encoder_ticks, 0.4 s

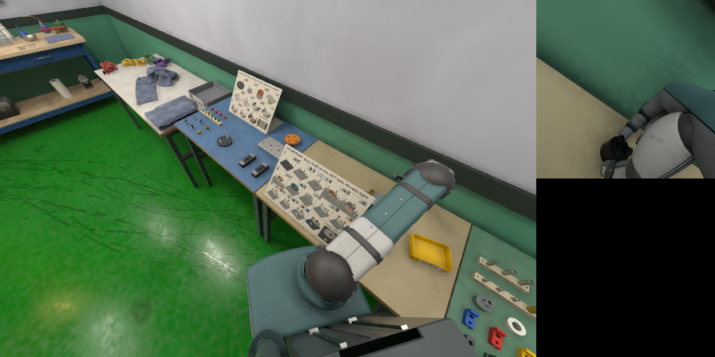R joints 65 68 66 9 0, 374 -650 19, 0 0 -100, 42 -91 0, 17, tips 15 24 124, 15 70 126, 7 43 74. Torso joints 694. Base. Camera 13 158 818, 59 -12 -80, -20 -98 0
2792,2824,2801,2146,2049,17,15,24,124,15,70,126,7,43,74,694,0,0,2048

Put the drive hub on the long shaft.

2792,2824,2801,2146,2048,0,15,31,124,16,61,125,7,43,73,694,0,0,2048
